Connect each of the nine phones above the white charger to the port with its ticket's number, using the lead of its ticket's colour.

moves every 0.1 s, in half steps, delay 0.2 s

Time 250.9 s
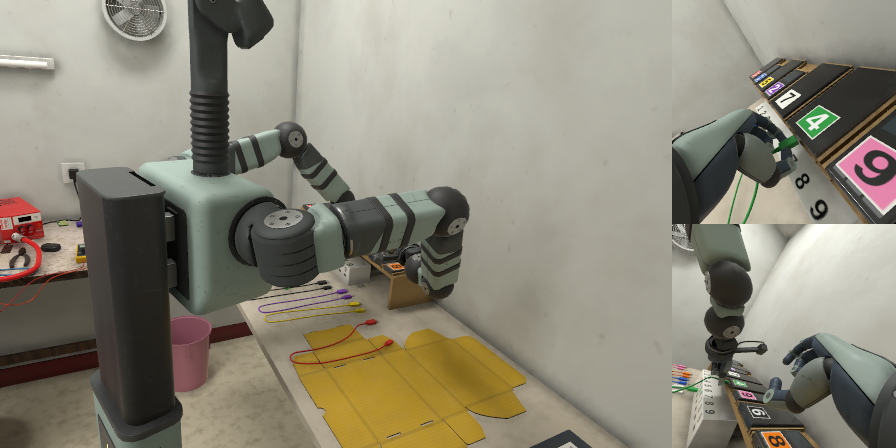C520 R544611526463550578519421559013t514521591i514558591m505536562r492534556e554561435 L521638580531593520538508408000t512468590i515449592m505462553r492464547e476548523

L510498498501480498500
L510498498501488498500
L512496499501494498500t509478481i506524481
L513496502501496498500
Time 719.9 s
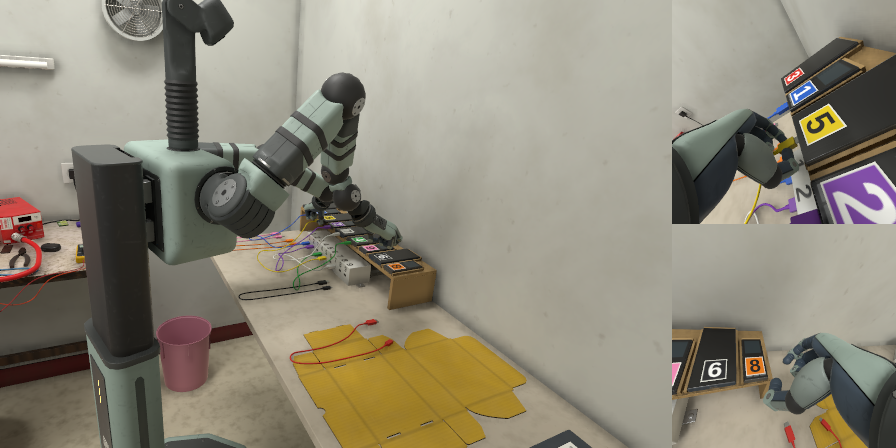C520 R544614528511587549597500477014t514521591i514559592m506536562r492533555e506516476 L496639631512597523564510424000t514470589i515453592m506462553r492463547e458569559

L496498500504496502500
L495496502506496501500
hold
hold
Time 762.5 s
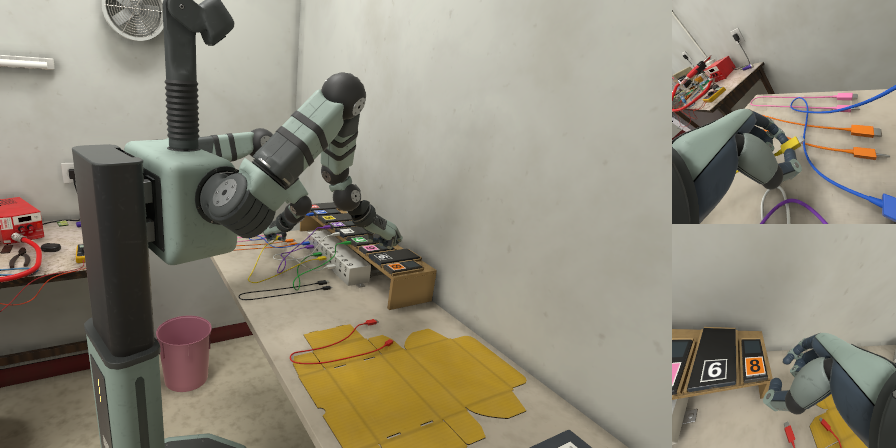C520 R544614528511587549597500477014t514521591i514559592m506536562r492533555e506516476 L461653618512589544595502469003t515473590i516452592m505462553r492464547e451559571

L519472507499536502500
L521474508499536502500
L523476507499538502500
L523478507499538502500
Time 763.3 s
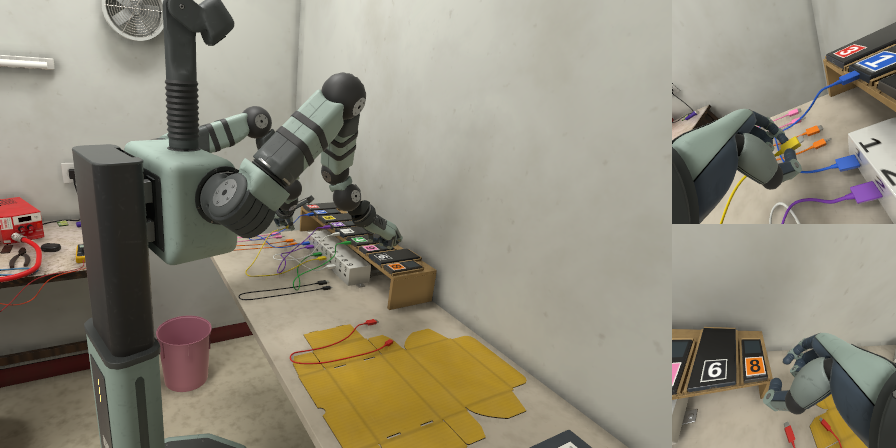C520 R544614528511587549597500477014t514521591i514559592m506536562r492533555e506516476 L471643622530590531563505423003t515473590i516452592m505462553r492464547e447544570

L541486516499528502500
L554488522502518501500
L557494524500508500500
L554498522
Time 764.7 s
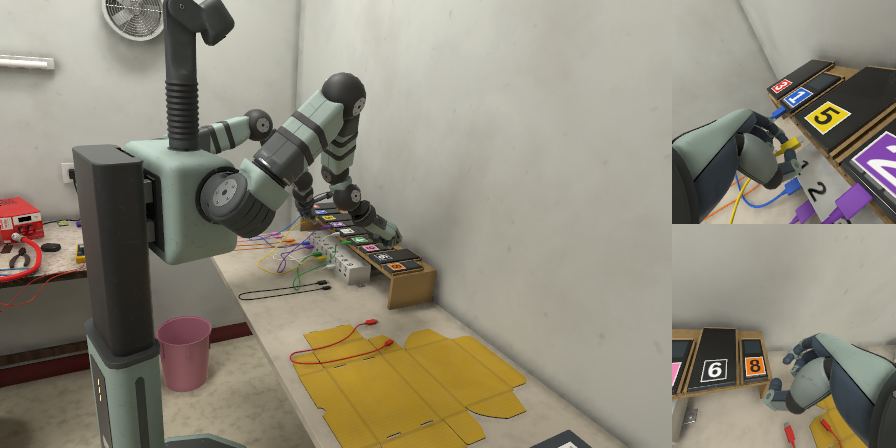C520 R544614528511587549597500477014t514521591i514559592m506536562r492533555e506516476 L492639630536591521538506408003t515473590i516452592m505462553r492464547e448546570

hold
L498498499
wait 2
L500498500500496504500
L502496501498490508500
L503496499496488509500
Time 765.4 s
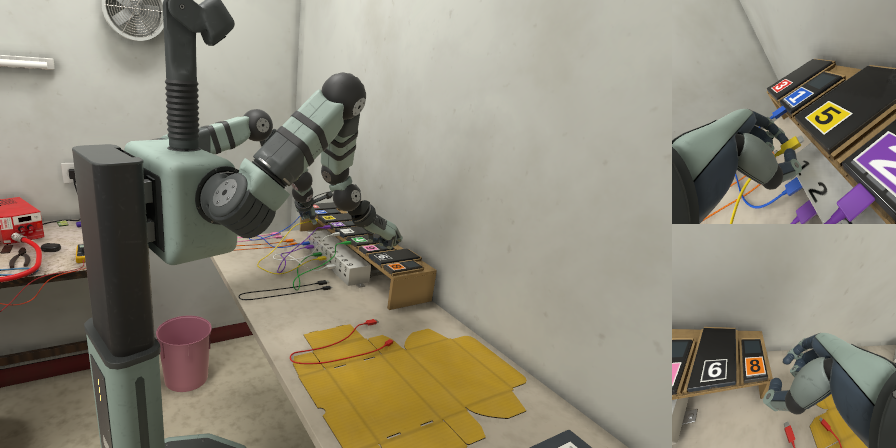C520 R544614528511587549597500477014t514521591i514559592m506536562r492533555e506516476 L492639631536591521538506408003t515473590i516452592m505462553r492464547e448546570

L504496497495488511500
L503498499496488509500
L503496499496488509500
L502496501496488509500
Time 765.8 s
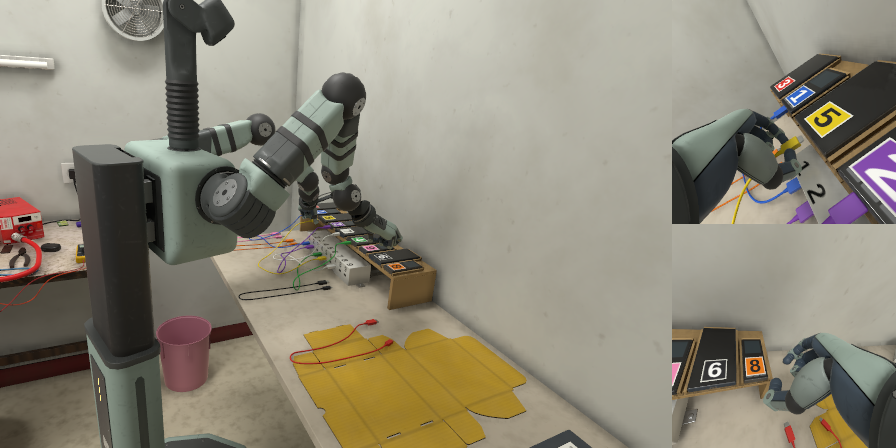C520 R544614528511587549597500477014t514521591i514559592m506536562r492533555e506516476 L493639631528594521545506411003t515473590i516452592m505462553r492464547e451550568

L503496499496490509500
hold
hold
hold
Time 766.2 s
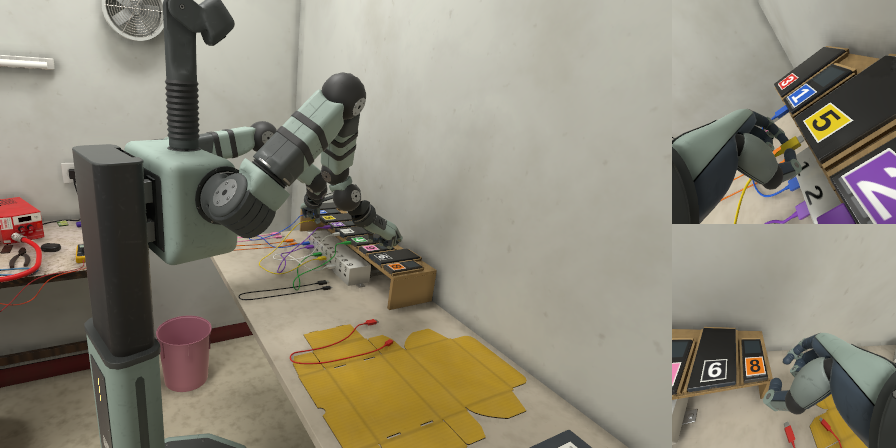C520 R544614528511587549597500477014t514521591i514559592m506536562r492533555e506516476 L494638631521596520552506415003t515473590i516452592m505462553r492464547e453555565

hold
hold
L500500500t501495498i500505497
L502500501
L502498501
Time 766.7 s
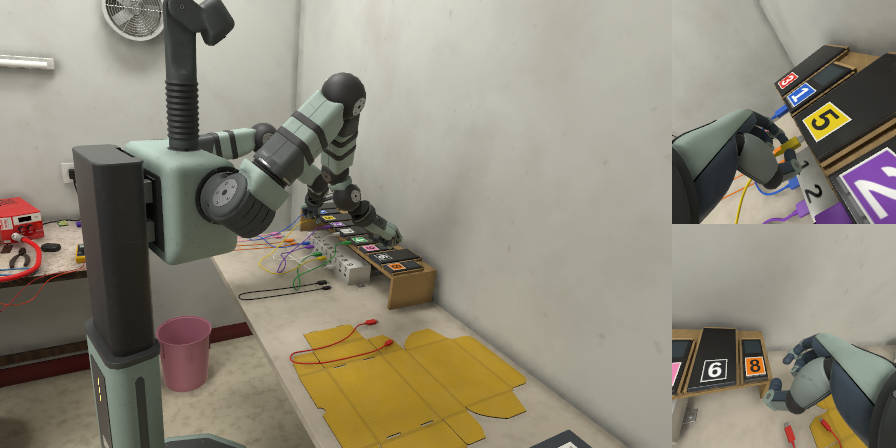C520 R544614528511587549597500477014t514521591i514559592m506536562r492533555e506516476 L494638631519596519553506415003t515473590i516452592m505462553r492464547e454555565

hold
L502498501t501494498
Lt501493497i501507496
L502498501t502492497i502508496
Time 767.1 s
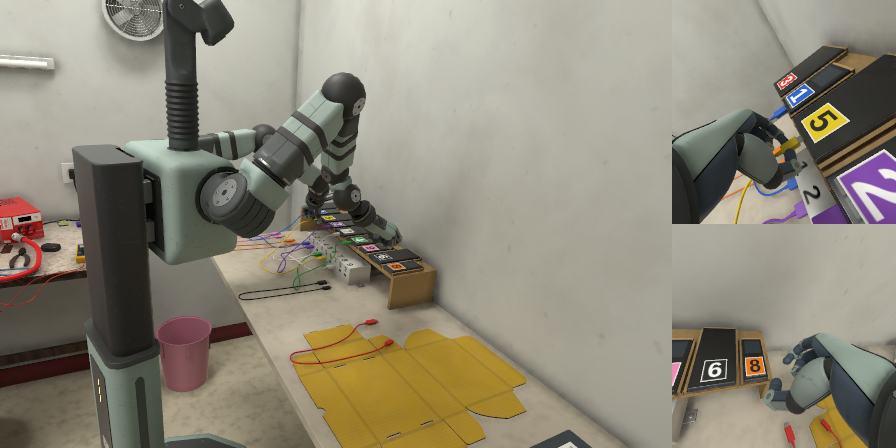C520 R544614528511587549597500477014t514521591i514559592m506536562r492533555e506516476 L494638631519596519553506415003t515473590i515452592m505462553r492464547e454556565

Lt502491496i502509495
Lt502490496i502510495
Lt502489495i501511493
hold
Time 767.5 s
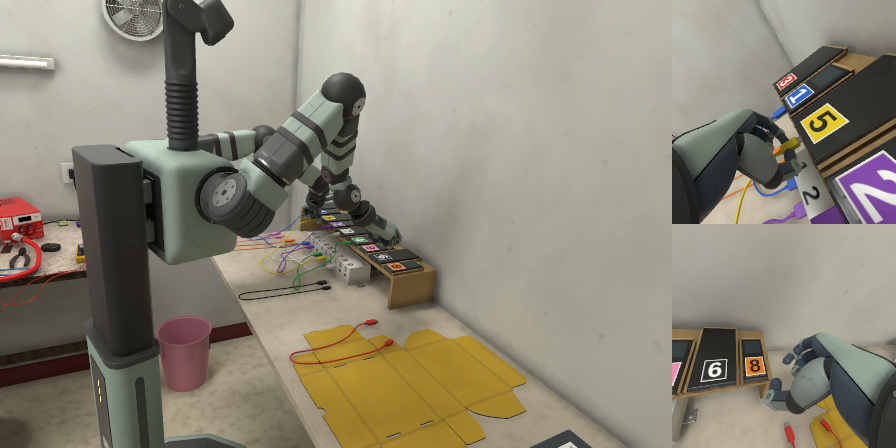C520 R544614528511587549597500477014t514521591i514559592m506536562r492533555e506516476 L494639631519596519553506415003t515472590i516452592m505462553r492464547e454557565

hold
L503498499500500500500i498511493
hold
L502498496
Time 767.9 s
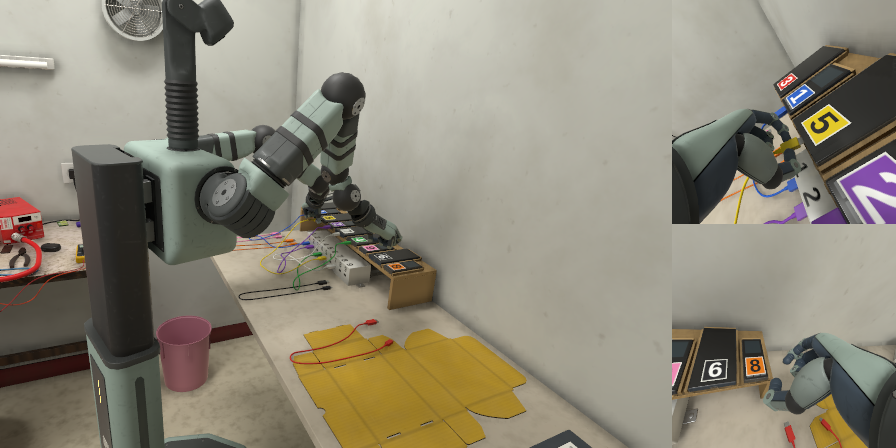C520 R544614528511587549597500477014t514521591i514559592m506536562r492533555e506516476 L494639632519596519553506415002t515472590i520453592m505462553r492464547e454557565

hold
Lt504489495
hold
L499498497498498499500
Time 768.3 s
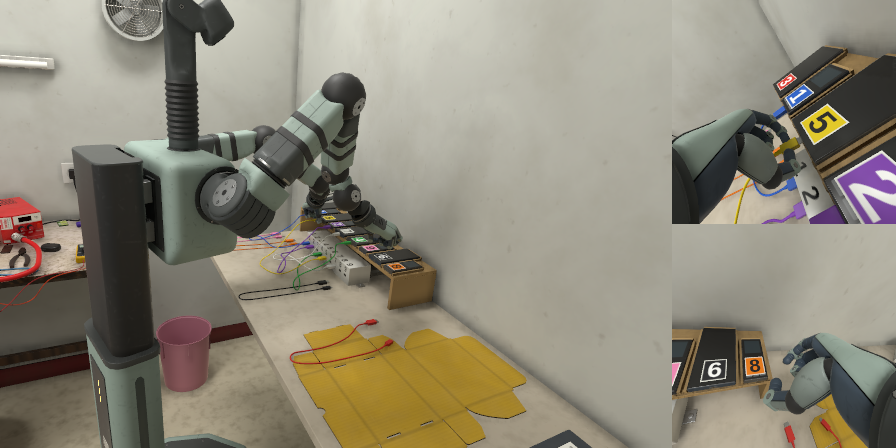C520 R544614528511587549597500477014t514521591i514559592m506536562r492533555e506516476 L495638631519596519553507415002t514472590i518452592m505462553r492464547e454557565

L500496496495496497500
L502496496493494496500
L502498496494496495500
L502498496497498496500
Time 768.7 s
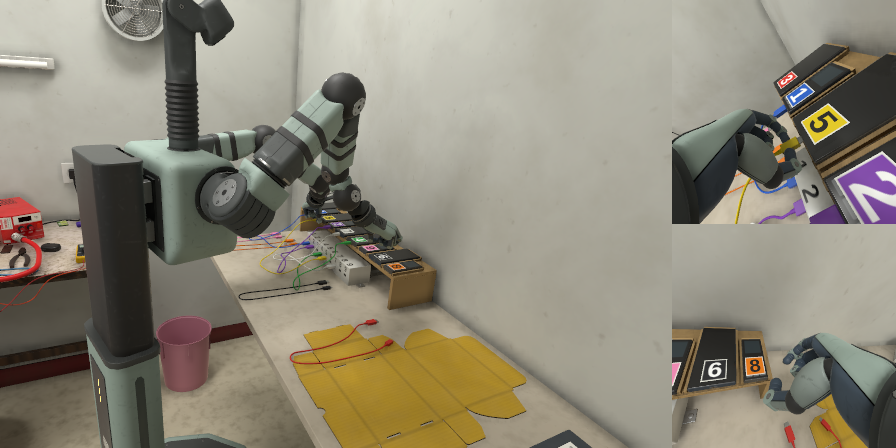C520 R544614528511587549597500477014t514521591i514559592m506536562r492533555e506516476 L495638631519597517555504416002t516472590i518452592m505462553r492464547e454557565

L503496499498498499500
L503498499500498500500
L504498500500498500500
hold
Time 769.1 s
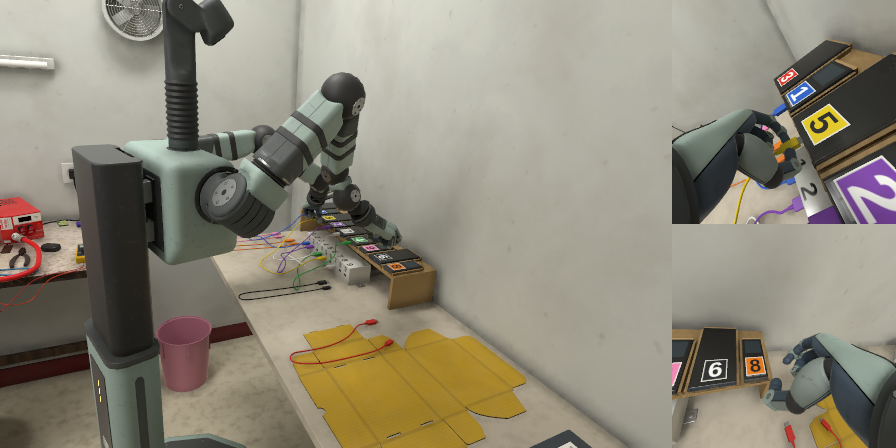C520 R544614528511587549597500477014t514521591i514559592m506536562r492533555e506516476 L495638631520597515557501418002t516472590i518452592m505462553r492464547e454557566

L503498499
hold
Lt504489495
hold
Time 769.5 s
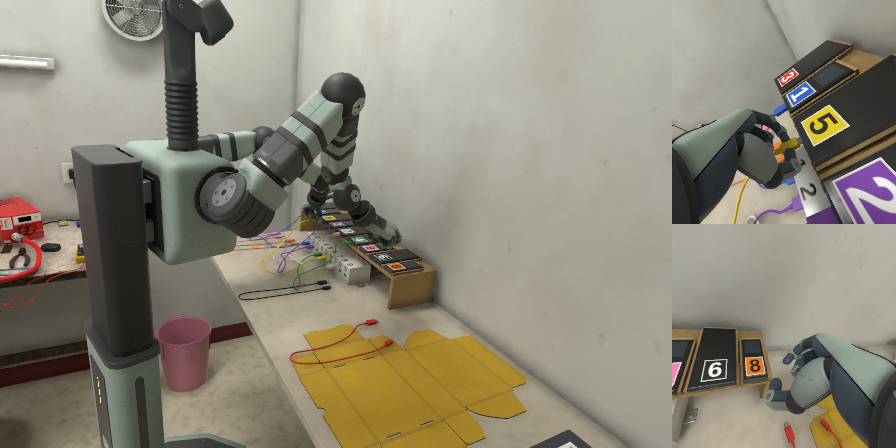C520 R544614528511587549597500477014t514521591i514559592m506536562r492533555e506516476 L495638631520597516558501418002t515472590i518452592m505462553r492464547e454558565

hold
hold
hold
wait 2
L501500498501500498500
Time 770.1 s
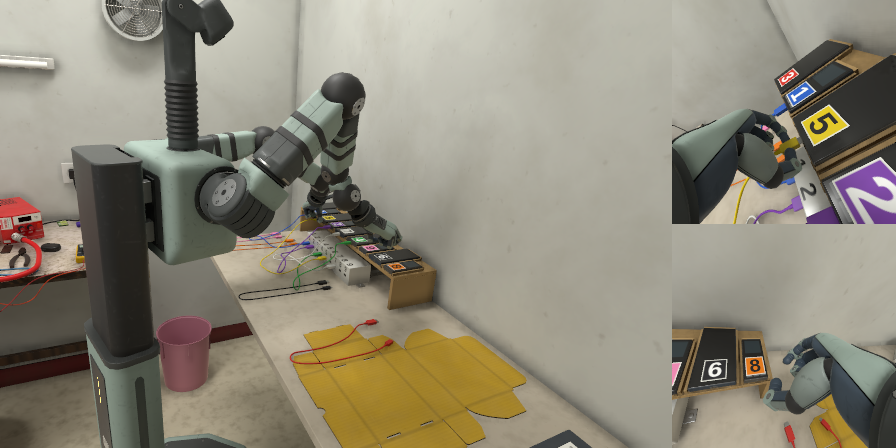C520 R544614528511587549597500477014t514521591i514559592m506536562r492533555e506516476 L495638631520597516558501418002t516472590i518452592m505462553r492464547e454557565

L499502497503500495500
L499502497504500491500
L499500497505500489500
L501498498506500487500
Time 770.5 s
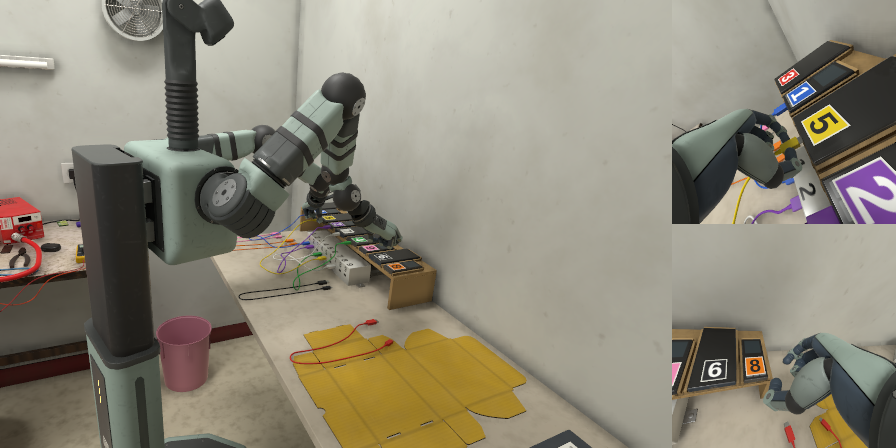C520 R544614528511587549597500477014t514521591i514559592m506536562r492533555e506516476 L495638631522596517558501418002t516472590i518452592m505462553r492464547e454557566

L501498498506502487500
L503498499
L504498500500500500500
L504498500498500504500
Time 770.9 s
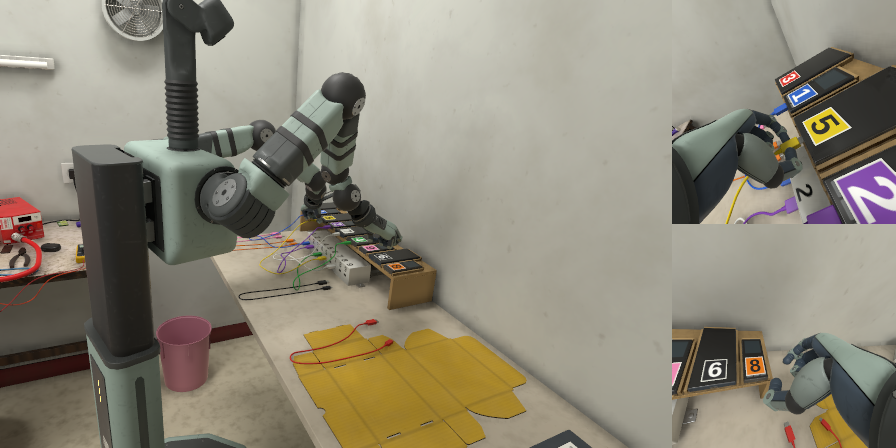C520 R544614528511587549597500477014t514521591i514559592m506536562r492533555e506516476 L495639631530593521558500418002t517472590i518452592m505462553r492464547e452553567

L506498501497500505500
L506498501497500505500
L506496501497500505500
hold
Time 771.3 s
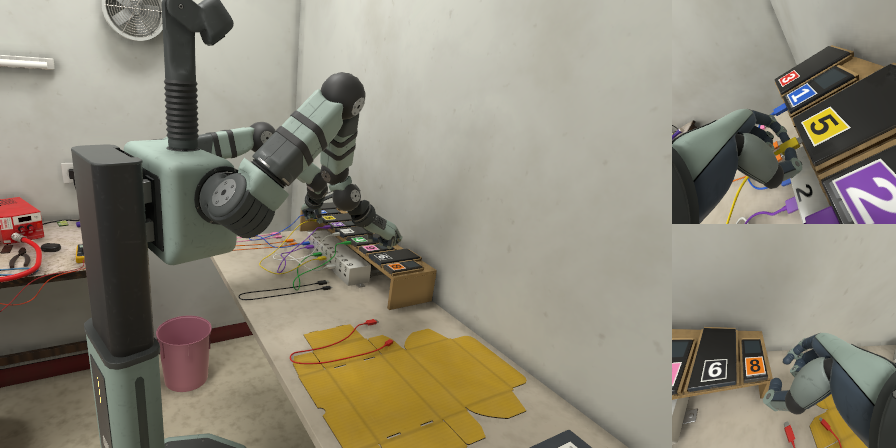C520 R544614528511587549597500477014t514521591i514559592m506536562r492533555e506516476 L495639631527594520558500418002t516472590i518452592m505462553r492464547e453555567

hold
hold
hold
hold
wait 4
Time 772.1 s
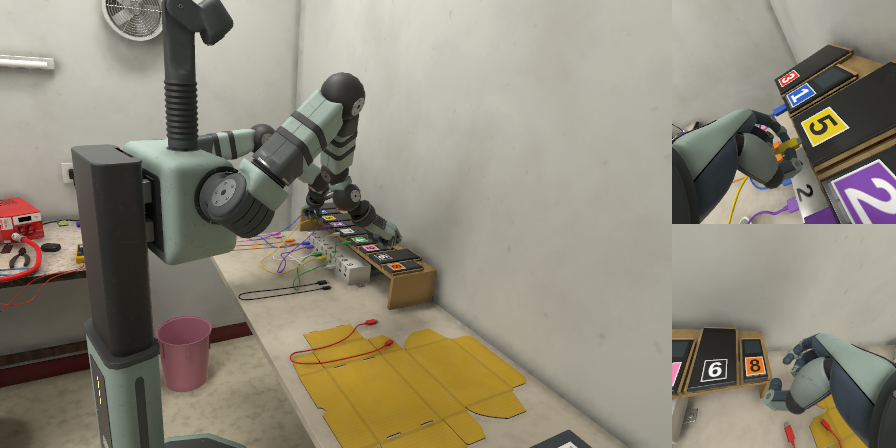C520 R544614528511587549597500477014t514521591i514559592m506536562r492533555e506516476 L495638631525595519558501419002t516472590i518452592m505462553r492464547e453556566

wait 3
L503498499
L499500497501502498500
L496500498502504496500
L495500497502504492500
L496500496504504488500
L497500496506502487500t502491496i499510494
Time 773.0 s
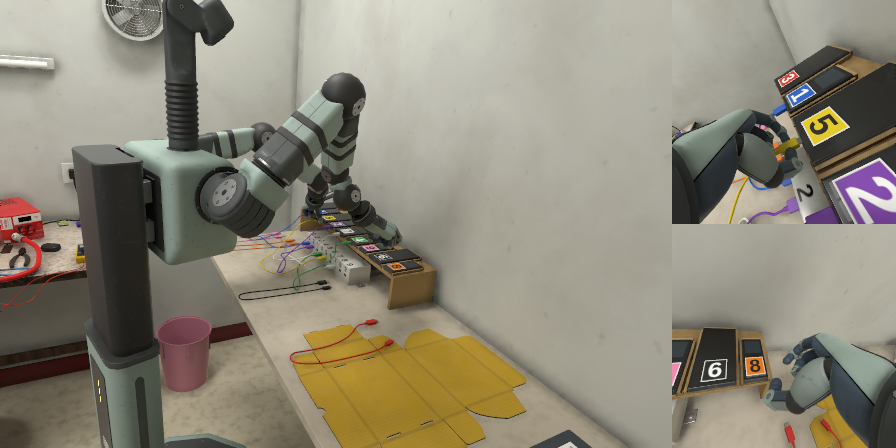C520 R544614528511587549597500477014t514521591i514559592m506536562r492533555e506516476 L495639631526595519557501418002t517472590i518452592m505462553r492464547e453555567

L497500496504502491500t500494497i498507496m500500499
Lt500495498i499505497
Li500505497
L498498499i501504498
